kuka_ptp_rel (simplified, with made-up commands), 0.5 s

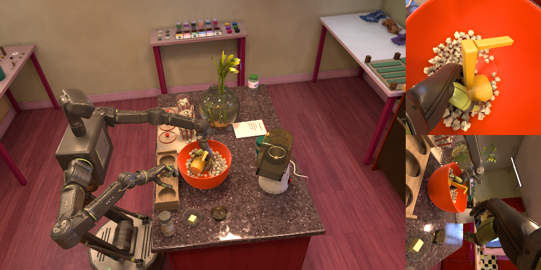R joints 130 80 -115 130 78 -35 -18, 472 -237 1167, 71 -7 -70, 34 91 25, 42, tips 15 19 124, 24 75 125, 6 76 125, -10 40 66, -21 39 59. L joints 79 10 -66 47 84 -85 27, 577 26 981, -59 -23 -78, -80 28 52, 67, tips 17 -6 125, 21 -88 126, 4 -89 125, -13 -90 121, -28 -85 109. Torso joints 449. Base. Camera 671 -1177 2267, -3 75 -66, 100 -2 -7

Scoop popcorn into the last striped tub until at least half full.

R: PTP_REL {A1 -0.02, A2 0.02, A3 -0.03, A4 -0.08, A5 0.10, A6 0.05, A7 -0.14}
R: GRIP(42.2)
L: PTP_REL {A1 4.53, A2 2.23, A3 -9.15, A4 12.99, A5 -10.86, A6 2.96, A7 6.20}
L: GRIP(52.7)
